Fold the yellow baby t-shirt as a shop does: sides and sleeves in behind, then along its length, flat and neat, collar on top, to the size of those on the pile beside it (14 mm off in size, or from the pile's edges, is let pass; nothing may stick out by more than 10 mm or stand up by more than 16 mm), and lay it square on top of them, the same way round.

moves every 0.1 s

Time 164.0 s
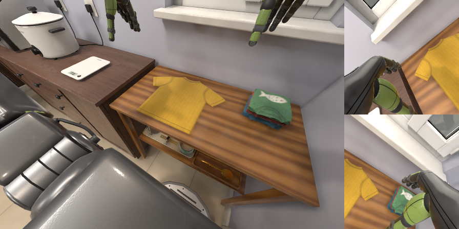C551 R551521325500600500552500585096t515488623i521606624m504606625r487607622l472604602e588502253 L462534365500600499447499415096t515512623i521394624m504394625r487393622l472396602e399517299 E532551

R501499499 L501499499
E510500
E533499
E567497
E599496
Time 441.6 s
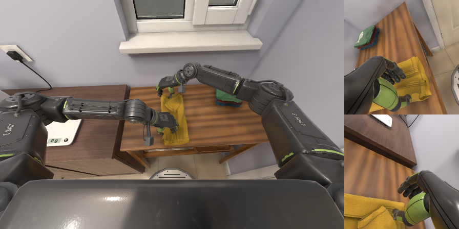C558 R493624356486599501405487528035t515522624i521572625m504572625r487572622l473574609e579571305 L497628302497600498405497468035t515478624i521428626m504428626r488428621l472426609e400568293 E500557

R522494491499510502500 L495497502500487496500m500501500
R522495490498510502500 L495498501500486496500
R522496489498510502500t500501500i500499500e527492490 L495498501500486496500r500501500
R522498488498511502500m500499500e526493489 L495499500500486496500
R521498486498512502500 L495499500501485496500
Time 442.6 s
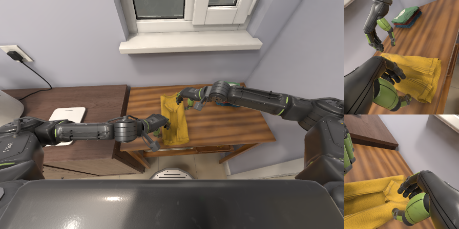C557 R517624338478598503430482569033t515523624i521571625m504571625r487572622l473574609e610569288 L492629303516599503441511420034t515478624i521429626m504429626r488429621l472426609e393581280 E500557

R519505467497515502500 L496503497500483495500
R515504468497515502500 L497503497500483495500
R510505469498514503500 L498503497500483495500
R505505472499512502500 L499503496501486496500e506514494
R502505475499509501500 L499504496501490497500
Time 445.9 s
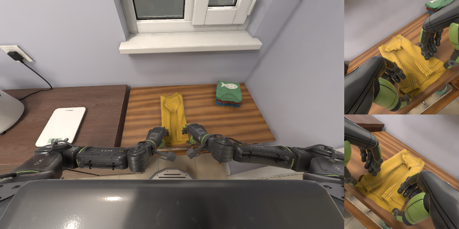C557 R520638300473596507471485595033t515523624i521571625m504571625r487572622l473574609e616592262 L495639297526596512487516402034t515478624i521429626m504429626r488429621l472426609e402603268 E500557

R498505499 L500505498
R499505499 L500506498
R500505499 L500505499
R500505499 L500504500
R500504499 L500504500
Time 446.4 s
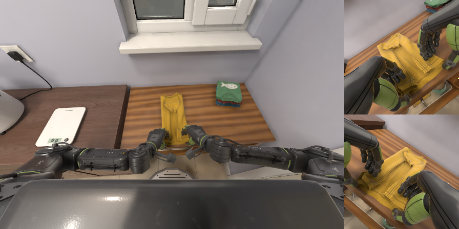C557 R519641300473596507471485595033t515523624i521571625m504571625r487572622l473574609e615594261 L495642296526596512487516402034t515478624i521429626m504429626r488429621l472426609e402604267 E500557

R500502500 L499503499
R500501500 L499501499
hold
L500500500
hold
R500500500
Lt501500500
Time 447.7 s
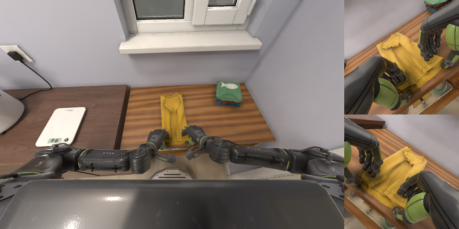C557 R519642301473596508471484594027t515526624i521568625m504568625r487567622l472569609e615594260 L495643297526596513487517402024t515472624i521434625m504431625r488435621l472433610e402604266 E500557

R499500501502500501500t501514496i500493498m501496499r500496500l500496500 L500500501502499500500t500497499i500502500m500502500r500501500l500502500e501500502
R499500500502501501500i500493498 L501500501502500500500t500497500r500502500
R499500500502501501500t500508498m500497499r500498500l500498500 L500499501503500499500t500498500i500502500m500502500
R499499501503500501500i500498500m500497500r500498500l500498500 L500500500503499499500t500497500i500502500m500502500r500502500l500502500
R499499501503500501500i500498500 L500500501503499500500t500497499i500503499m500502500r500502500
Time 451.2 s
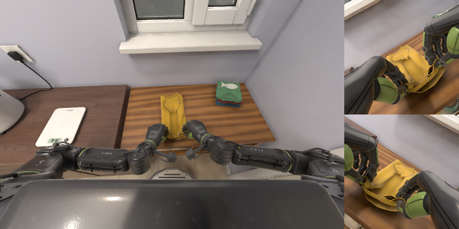C557 R518633306469592522476469592000t515542622i521557625m504556625r487553622l473555609e615594260 L495634302527592527491531405000t515458623i521444625m505445624r488448621l472447610e403603268 E500557

R500490503 L498490503r500501500
L499494502
L500498500
hold
R500499499
hold
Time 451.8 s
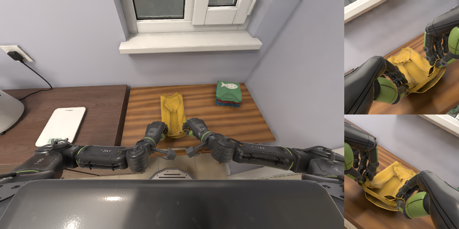C557 R518630306469592522475469592000t515542622i521557625m504556625r487553622l473555609e616594261 L495631303527592527491531405000t515458623i521444625m505445624r488449621l472447610e402602269 E500557

R500498501 L500498501
R500493505 L499493505
R499489509499500500500 L498488509
R499487511 L498487511499500500500
R499486513499500500500e499491514 L498487512
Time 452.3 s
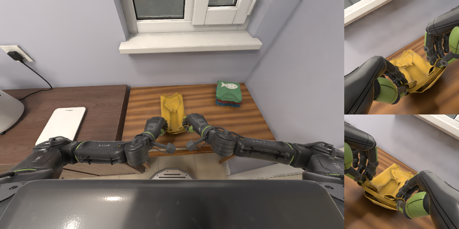C557 R518626311469593521475471592000t515542622i521557625m504556625r487553622l473555609e615592264 L494627308527592527491530405000t515458623i521444625m505445624r488449621l472447610e402601271 E500557

R499485514 L498486514499500500500
R498486516499500500500 L498486516499500500500
R498488518498500500500 L498487518498500500500e499488513
R498489520 L498489520e498487513
R498490522498500500500 L497490522499500499500e498488510
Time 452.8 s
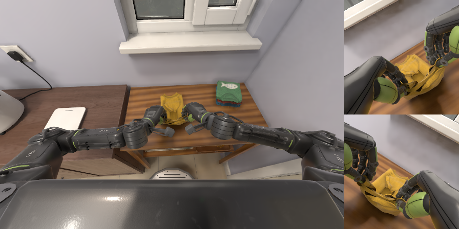C557 R517620321469593519475473593000t515542622i521557625m504556625r487553622l473555609e614587271 L493621318527593524491528404000t515458623i521444625m505445624r488449621l472447610e402595277 E500557

R498491524498500500500l500499500 L497490523498500499500e498489509
R498491525498500500500 L497491525498500500500e500488511
R498492527498501500500 L498492527498500500500e500488511
R498494528498501500500 L498494527498500500500e501489510
R497497528498500500500 L497496527498500500500
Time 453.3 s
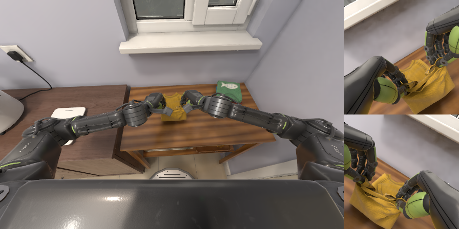C557 R516616335469594514476478594000t515542622i521557625m504556625r487553622l473554609e610583280 L492618332527594520491523403000t515458623i521444625m505445624r488449621l472447610e401589283 E500557

R497500527498500500500 L497500528498500500500
R497502527 L497502528498500500500
R498505527499500500500 L497505527498500500500
R498507526498500500500r500499500 L497507526498500499500
R498509524498500500500e490497511 L498508524
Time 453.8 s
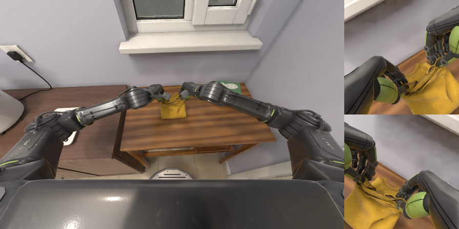C558 R515619349469594511475481595000t515542622i521557625m504556625r487552622l473554609e605582286 L491620346528595516491519402000t515458623i521444625m505445624r488449621l472447610e403586286 E500557

R498509522498500500500e491497510 L498508522499499500500
R499510519e490500508 L498509519498500500500
R499510517499500500500e490501507 L498510517
R499511515 L498511515499500500500
R499513513499501500500 L498513513
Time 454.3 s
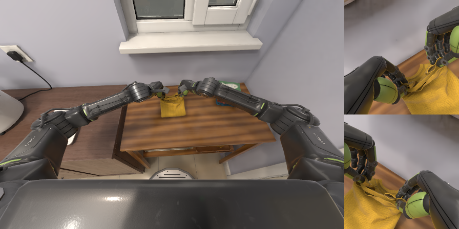C558 R514626361469595508475484596000t515542622i521557625m504556625r487552622l473554609e599582290 L490627358528595513491516402000t515458623i521444625m505445624r488449621l472447610e406586289 E500557

R499514511 L499513512
R499513510499500500500 L499513510499499500500
R499512508 L499512508e505500504
R500509506 L499510506
R500505503 L499505503500500500500
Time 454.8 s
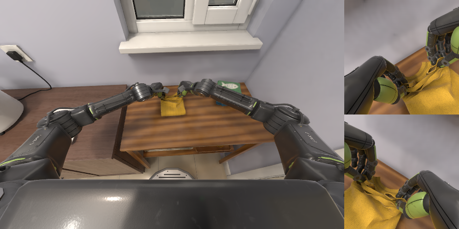C558 R514633366469595506475486596000t515542622i521557625m504556625r487552622l473554609e595584292 L490634363528595512491515401000t515458623i521444625m505445624r488449621l472447610e409587290 E500557

hold
L500499499
hold
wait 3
R500500501 L500499501
R500501504499500500500 L499500504499500500500
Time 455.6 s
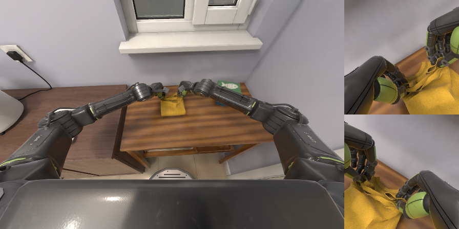C558 R513633366469595506476486596000t515542622i521557625m504556625r487552622l473554609e595584292 L490634363528595511491514401000t515458623i521444625m505445624r488449621l472447610e410587290 E500557

R500501506 L499501506
R500502507499500500500 L499502507499500500500
R500503506 L499503507
R499503506499500500500 L499503506499500500500
R500504506 L499504505
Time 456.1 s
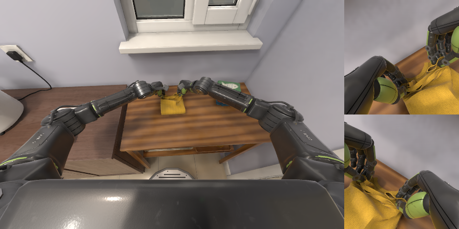C558 R513635370469595504476488596000t515542622i521557625m504556625r487552622l473554609e592584294 L489636367528596509491512401000t515458623i521444625m505445624r488449621l472447610e412587292 E500557

R500504505 L499504505
R500504504499500500500 L499504504499500500500
R500504503 L499504503
hold
hold
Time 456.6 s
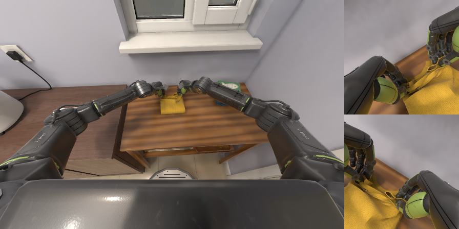C558 R513638372469595503476489596000t515542622i521557625m504556625r487552622l473554609e589584295 L489639369528596508491511401000t515458623i521444625m505445624r488449621l472447610e413587292 E500557

L500499499
hold
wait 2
R501496497 L500495497
R501493494501500500500 L501492494501500500500
R500490492502500500500 L501490492502500500500
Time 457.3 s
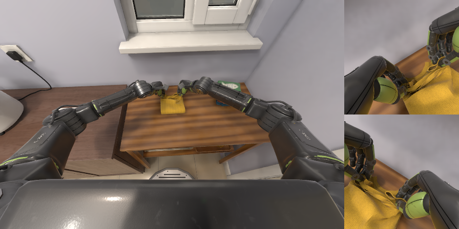C558 R514636371469595504476488596000t515542622i521557625m504556625r487552622l473554609e591584294 L489637368528596509491512401000t515458623i521444625m505445624r488449621l472447610e412587292 E500557

R500489491502500500500 L500490490502500500500
R501488490e508495498 L500488490
R501488488501500500500 L501488489501500500500
R500488487502500500500 L501488487502500500500
R501489486 L501489486
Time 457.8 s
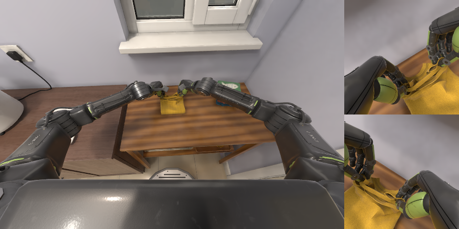C558 R514630365469595507476485596000t515542622i521557625m504556625r487552622l473554609e595583292 L489631362528595512491515402000t515458623i521444625m505445624r488449621l472447610e409586290 E500557

R501488486501500500500 L501488485501500500500
R501488485501500500500 L501488485501500500500
R501489485501500500500 L501489485501500500500
R501490485501500500500 L502490485501500500500e495496499
R501491486501499500500 L502491486501501501500e495496499
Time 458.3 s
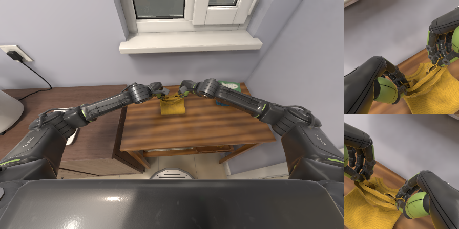C558 R515625358469595509476483596000t515542622i521557625m504556625r487552622l473554609e600582289 L490625355528595514492517402000t515458623i521444625m505445624r488449621l472447610e406586288 E500557

R501492488 L501492489501501500500
R501495493 L500495493
L500498497
hold
hold
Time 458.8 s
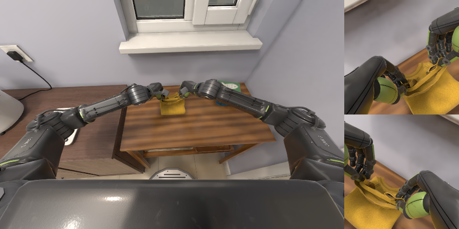C558 R515623356469595509475483595000t515542622i521557625m504556625r487552622l473554609e602582288 L490624352528595514491518402000t515458623i521444625m505445624r488449621l472447610e404586287 E500557

hold
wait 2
R500497494501500500500 L501497494501500500500
R500496489 L501496489
R501497486501500500500 L500497486501499500500
R502497485502500500500 L501498485
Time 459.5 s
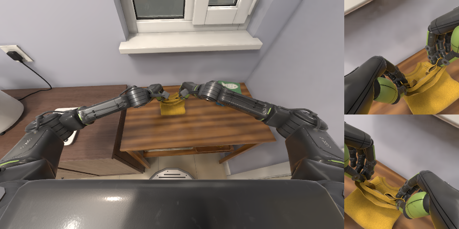C558 R515622352469594510475482595000t515542622i521557625m504556625r487552622l473554609e604583286 L490623349528595516491519402000t515458623i521444625m505445624r488449621l472447610e403586286 E500557

R501499484 L501499485502500501500
R501499485501500500500 L501500485
R501500487501500500500 L501501487501500500500
R501501489 L501501489
hold
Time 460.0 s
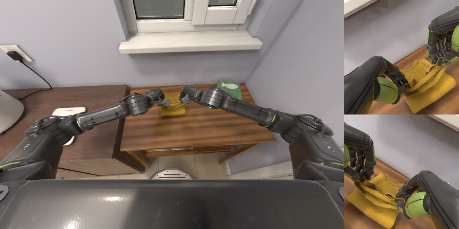C557 R516622346469594512475479595000t515542622i521557625m504556625r487552622l473554609e606584283 L491624343528594518491521403000t515458623i521444625m505445624r488449621l472447610e402589284 E500557

L500499498
R500499499
Re501497502 L500499499
hold
hold
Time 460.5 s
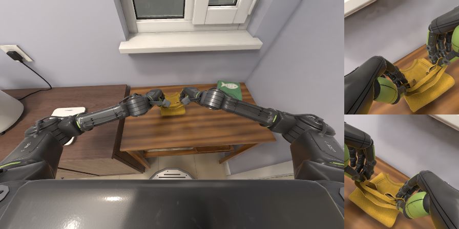C558 R516622345469594512475480595000t515542622i521557625m504556625r487552622l473554609e607584283 L491623342528594518491521403000t515458623i521444625m505445624r488449621l472447610e402589283 E500557

R500498500 L500498500
R499499504 L499499503
R499499508 L499499507
R499499510499500500500 L499499510499500500500e502493506
R499499511498500500500 L499498512498500500500
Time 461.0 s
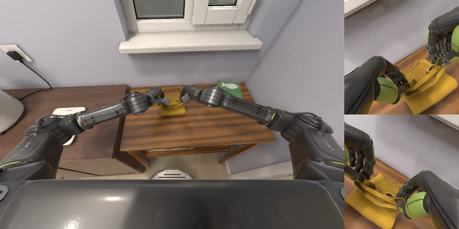C557 R516623348469594512475480595000t515542622i521557625m504556625r487552622l473554609e606583285 L491624345528595517491520402000t515458623i521444625m505445624r488449621l472447610e403587285 E500557

R498499512498500500500 L499499513498500500500
R499499513 L499499513
R499500514499500500500 L498501514499500500500
R499503515498500500500 L498503515498500500500
R499507516 L499506515
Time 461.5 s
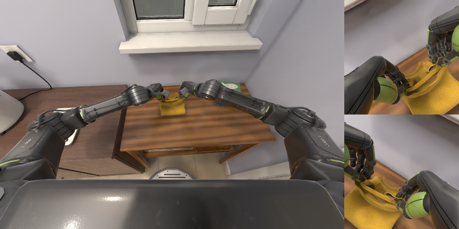C558 R515624356469595508475484596000t515542622i521557625m504556625r487552622l473554609e602582289 L490625353527595514491517402000t515458623i521444625m505445624r488449621l472447610e405586288 E500557

R498509515499500500500 L499508515499500500500
R498510513498500500500 L498510513498500500500
R499510511 L498510512498500500500
R500510509499501500500 L499510510
R500510508499501500500 L500510508499500500500
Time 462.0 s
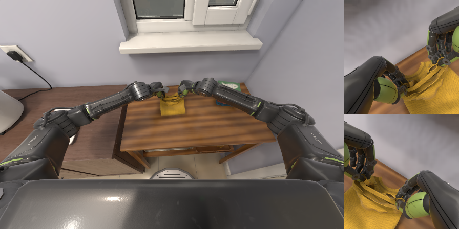C558 R514629363469595505475486596000t515542622i521557625m504556625r487552622l473554609e597583291 L489630360527596511491514401000t515458623i521444625m505445624r488449621l472447610e408586290 E500557

R499510507499500500500 L499510506
R500510506499500500500 L499509505499500500500
R500509504499500500500 L499509504499500500500
R499507502499500500500 L500508503499500500500
R500504501 L500504501
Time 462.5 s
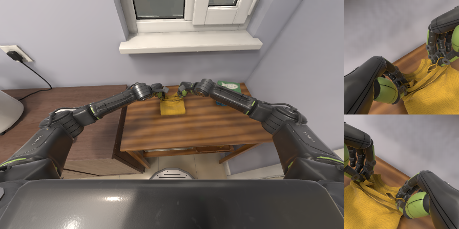C558 R514635366469595503476489596000t515542622i521557625m504556625r487552622l473554609e594584292 L489636363527596508491511401000t515458623i521444625m505445624r488449621l472447610e410588290 E500557

hold
hold
hold
hold
R499498501501500500500 L500499501501500500500
R499498502502500500500t501506498i500495498m500499499r500502500l500502500e498498503 L500499503502500500500t501494498i500506498m500501500r500498500l500499500
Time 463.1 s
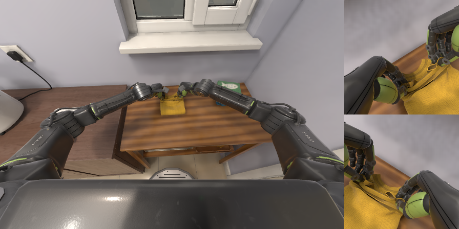C558 R514636367469595504476488596000t515542622i521557625m504556625r487552622l473554609e593584293 L489637364527596509491512401000t515458623i521444625m505445624r488449621l472447610e411588290 E500557

R498499503503500500500t500498500i500500499m500502500r500506500l499506500 L500499504503500500500t500501500i500501499m500497500r500494500l500494500
R499499504503500500500t500490502i500506501m500507501r500509500l499509500 L500498504503500500500t500509501i500495500m500493501r500489500l500491500e501498502
R499499505503500500500t500485502i500509501m500510501r500512500l500511500 L500498505503500500500t499514501i500490500m500489501l500488500
R499499505503500500500t500489502i500507501m500507501r500508500 L500498506503500500500t500511502i500492501m500494501r500492500l500493500
R498499505504500500500t500492501i500506500m500506500r500507500l500507500 L501500505504500500500t500508501i500493500m500494500r500492500l500492500
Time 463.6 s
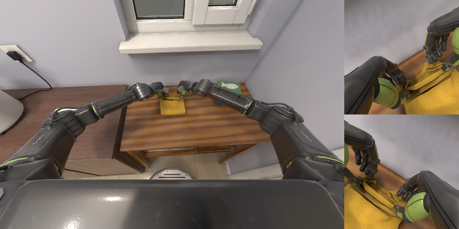C558 R513636370469595509476483595021t515529625i521565626m504565626r487565621l472567609e592585293 L489636367527595514491517402021t515471625i521435625m504435625r488437621l472434610e411588291 E500557

R499499506505500500500r500505500l500505500 L500500506505500500500t500505500i500496500l500494500
R499501507506500500500t500497500r500503500 L499501507506500500500r500496500
R499502508507500500500i500502500m500502500r500502500l500502500 L499501508507500500500i500498500m500498500r500498500
R499502508507500500500m500501500 L499501508507500500500
R499501509507500500500t500499500 L498501509507499500500
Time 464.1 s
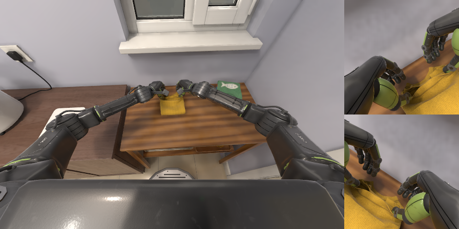C558 R513637375469593520475472593028t515526625i521569625m504569625r487569621l472571609e590588292 L489637373527593525491529405029t515475624i521431625m504431625r488431621l472429610e413591289 E500557

R499500512506500500500 L499501512506499500500
R498500513504500500500 L499500514504500500500
R498499515503500500500 L498499515
R499499515502500500500 L498499514502500500500
R499498510502500500500 L499499510502500500500
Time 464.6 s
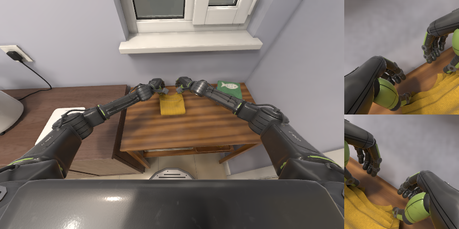C558 R512637383469592525475467591029t515525625i521569625m504569625r487570621l472571609e585588294 L488638380527591530491534406029t515475624i521431625m504431625r488431621l472429610e416592291 E500557

R500497505t500499500l500501500 L500497506502500500500t500501500r500499500l500499500
R500493502 L500492502500500500500
R500488500499500500500m500501500r500501500 L500488500i500499500m500499500
R500484500498500500500 L500484500498500500500e497488507
R500482500498500500500i500501500 L500482500e496486508
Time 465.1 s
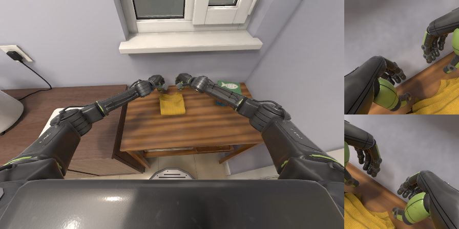C558 R512632385469592525475467591030t515524625i521569625m504570625r487570622l472572609e585586296 L488632382527591530491533406030t515476624i521430625m504430625r487430621l472428610e416589293 E500557

R500481499498500500500e503485507 L500480500498500500500
R500481499498500500500 L500482498498500500500
R500487500 L500487499
hold
L500499499
hold
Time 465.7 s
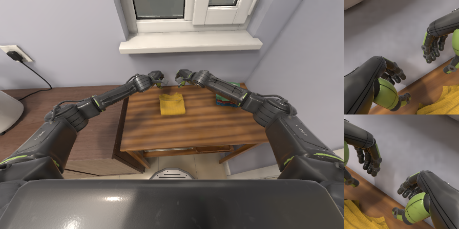C558 R512626385469592522475469592031t515524625i521570625m504570625r487570622l472572609e587581298 L488627382527592528491531405030t515476624i521430625m504430625r487430621l472428610e415584295 E500557

hold
hold
R500498498
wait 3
R501500496497500499500t500496500i500503500m500503500r500503500l500503500 L502500496497501500500t500503500i500497500m500497500r500497500l501497500
R501501493494499498500t500494500i500505500m500505500r500505500l500506500 L503501493493502501500t500506500i500494500m500494500r500494500l501494500
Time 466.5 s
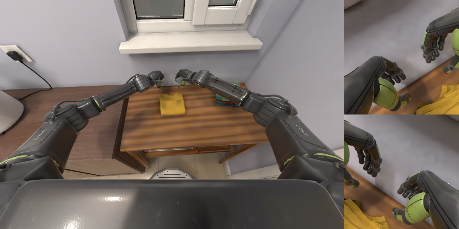C558 R512627384469593521475471592032t515523625i521571625m504571625r487571622l472573609e587580298 L488627381527593526490530405032t515476624i521429625m504430625r487429621l472427610e415584295 E500557

R501501492492498498500t500494500i500506500m500506500r500506500l500506500 L503501493491502501500
R502503492491497497500t500496500 L503502493491502501500t500506500i500495500m500495500r500495500l500495500
R502504492490497496500t500494500i500506500m500506500r500506500l500506500 L503504492490503501500t500505500i500496500m500495500r500495500l500495500
R500505492490498497500i500504500m500504500r500504500 L502505493489503502500t500506500i500495500m500495500r500495500l500495500
R499506493490498497500t500494500i500505500m500506500r500506500l501505500 L501507493489502502500r500496500l500496500
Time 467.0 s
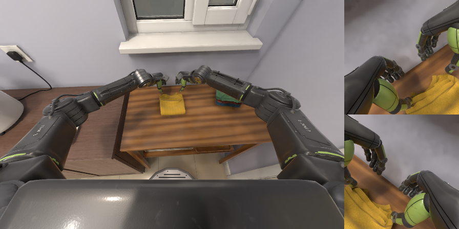C558 R512629380474596503470489595050t515515625i521580625m504579626r487580622l472582610e586575301 L489630377525596507486511402049t515485624i521421625m504421625r487420621l473418610e416579298 E500557

R500508493491497497500t500495500i500504500l501504500 L501508493490502501500t500504500i500497500m500497500r500497500l500497500
R500509493492497497500t500496500i500504500m500504500r500504500l500503500 L500510493491502501500
R500511493492498497500t500497500i500503500m500503500r500503500l500503500 L501510494492502501500t500502500i500498500m500498500r500498500l500498500
R500510496493499497500i500502500 L501510496493502501500
R500510498494499498500 L500510498494502501500
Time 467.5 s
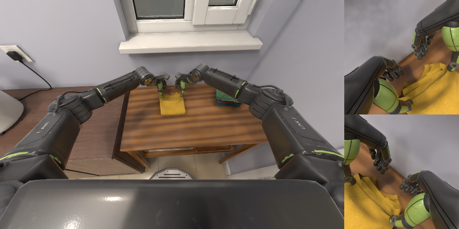C558 R512635377479597486466506594061t515509625i521585626m504585625r487586622l472588609e580575303 L490636374523597490482494402057t515489624i521417625m504417625r487417621l473414610e420578300 E500557

R500509498 L500509498
R500508498l500501500 L500507498
R500506499500500500500 L500506499
R500505499 L500505499
R501504499l500502499 L500505499
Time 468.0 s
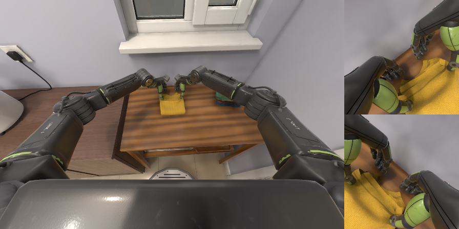C558 R512640376480597483465509593062t515509625i521585626m504585625r487586622l472589609e578577303 L490640374523597487481492402057t515489624i521417625m504417625r487416621l473414610e422580300 E500557

R501503499 L500504499
hold
hold
R500499498l499503499
L500499499
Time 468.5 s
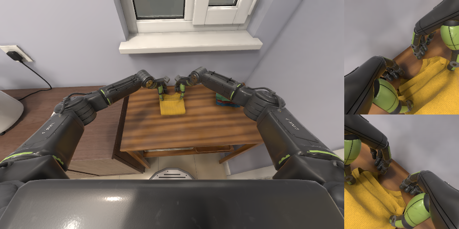C558 R513641376480597483465509593062t515509625i521585626m504585625r487586622l473587610e578577303 L490642374523597487481492402057t515489624i521417625m504417625r487416621l473414610e422581300 E500557

hold
R500499499 L500499499499500500500
L500499499
R500500499499500499500 L501499499
R500500499 L501500499499500501500
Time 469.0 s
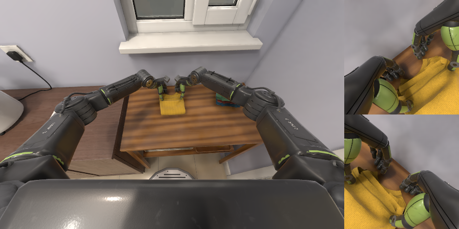C558 R513642376481597482465510593062t515509625i521585626m504585625r487586622l473587610e577577303 L490642374523596486481491402057t515489624i521417625m504417625r487416621l473414610e423581300 E500557

R499499499499499500500 L500501499
R500500499 L500500500499501500500
hold
R500500499 L500499499
hold
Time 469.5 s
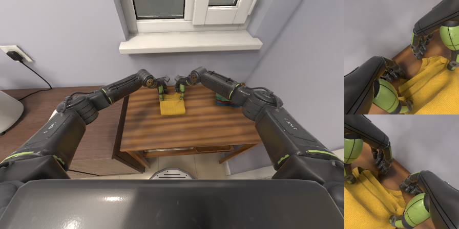C558 R512642376481596482464511593062t515508625i521585626m504585625r487586622l473587610e576577303 L490643374522596485480489403057t515490624i521417625m504417625r487416621l473414610e424580301 E500557

hold
hold
R500499499499500499500 L500500499499500500500
L500500499498500500500
R500500499499500500500
hold
